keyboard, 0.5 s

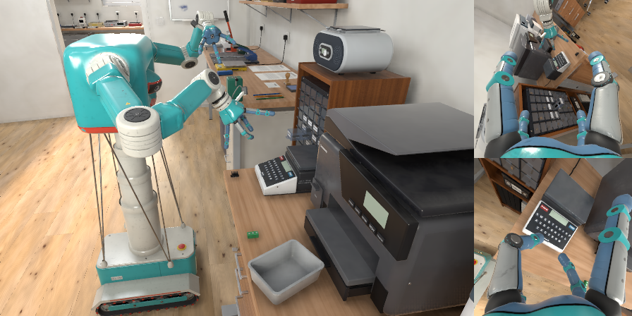R 43 392 928, 64 77 7, -2 10 -99, 35, tips 0 -28 122, 95 0 109, 0 21 122, -95 0 109. L -83 184 1345, 29 44 -85, -95 22 -21, 126, tips 0 73 123, 73 0 123, 0 -73 123, -73 0 123. Camera 578, 0 46 89, 100 0 0

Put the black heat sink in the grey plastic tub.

R> a45 f94 w31 k5 q5 j4 z5 thumb 0 1 0
